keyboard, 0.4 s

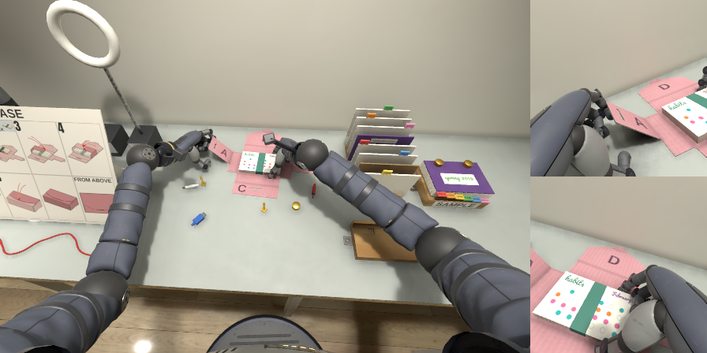R 26 593 489, -42 90 6, 14 0 99, 51, tips 16 1 126, 16 90 127, 6 44 67, -10 40 60, -21 39 54. L -165 586 521, 52 83 17, -21 32 -92, 30, tips 16 -16 107, 16 -78 107, 6 -44 74, -10 -40 66, -21 -39 59. Base. Camera 1408, 0 81 59, 100 0 0

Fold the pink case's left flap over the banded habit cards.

R> thumb 0 -5 0 index 0 6 0 middle 0 1 -1 ring 0 2 -2 little 0 1 -1 L> d33 f11 s7 k7 e4 l5 x1
